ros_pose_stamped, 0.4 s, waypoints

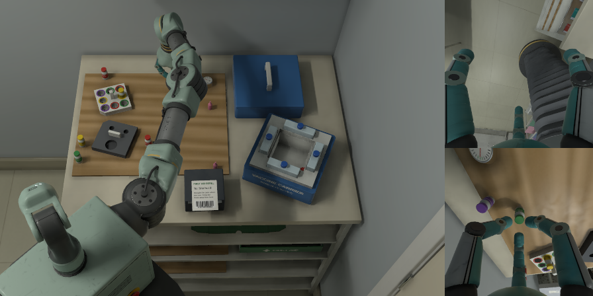R 454 -698 915, 2 -2 -100, 5 100 -2, 24, tips 0 -21 147, 17 10 147, -17 10 146. L 449 56 1085, 0 0 -100, 0 -100 0, 142, tips 0 82 147, 71 -41 147, -71 -41 147. Base. Camera -449 110 2362, 34 -42 -84, -74 -67 4
right_pose: {position: {x: 0.4535, y: -0.6982, z: 0.9154}, orientation: {x: 0.022, y: 1.000, z: -0.011, w: 0.010}}
right_gripper: {position: 0.0245}
right_thumb: {thumb_x: 0.0000, thumb_y: -0.0206, thumb_z: 0.1467}
right_index: {index_x: 0.0174, index_y: 0.0102, index_z: 0.1467}
right_middle: {middle_x: -0.0172, middle_y: 0.0102, middle_z: 0.1464}
left_pose: {position: {x: 0.4490, y: 0.0558, z: 1.0855}, orientation: {x: -1.000, y: 0.000, z: 0.001, w: 0.001}}
left_gripper: {position: 0.1421}
left_thumb: {thumb_x: 0.0000, thumb_y: 0.0820, thumb_z: 0.1466}
left_index: {index_x: 0.0711, index_y: -0.0411, index_z: 0.1465}
left_middle: {middle_x: -0.0711, middle_y: -0.0411, middle_z: 0.1465}
base: {forward: 0.0000, left: 0.0000, turn_left: 0.000}

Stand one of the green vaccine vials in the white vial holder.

right_pose: {position: {x: 0.4540, y: -0.6977, z: 0.8900}, orientation: {x: 0.023, y: 1.000, z: -0.011, w: 0.010}}
right_gripper: {position: 0.0283}
right_thumb: {thumb_x: 0.0000, thumb_y: -0.0225, thumb_z: 0.1467}
right_index: {index_x: 0.0193, index_y: 0.0112, index_z: 0.1467}
right_middle: {middle_x: -0.0192, middle_y: 0.0112, middle_z: 0.1464}
left_pose: {position: {x: 0.4492, y: 0.0558, z: 1.0854}, orientation: {x: -1.000, y: 0.000, z: 0.000, w: 0.000}}
